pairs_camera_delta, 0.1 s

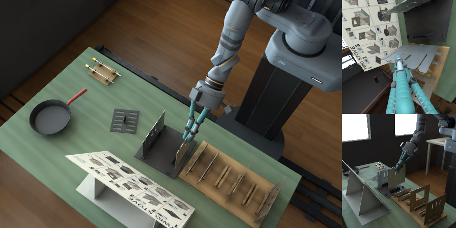R 62 82 1093, -38 87 32, -14 -40 91, 7. Base. Camera 1960, 3 -49 -87

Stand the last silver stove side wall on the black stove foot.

position x=-20 y=-3 z=+20 rotation rx=-0.3 ry=-0.4 rz=+0.0 grip=-7
